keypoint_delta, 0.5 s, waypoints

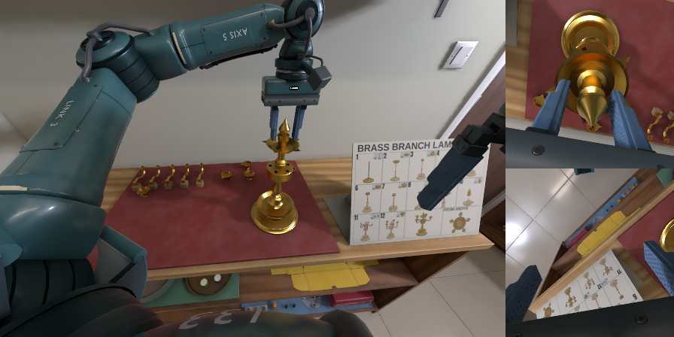R 260 145 110, 0 100 0, -90 0 44, 110. L 76 178 371, 0 100 0, -100 0 -10, 42. Base. Head 26 37. Camera 488, 0 60 80, 100 0 0

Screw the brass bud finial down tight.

R500500500 L498501499542500448457499553 B500500501
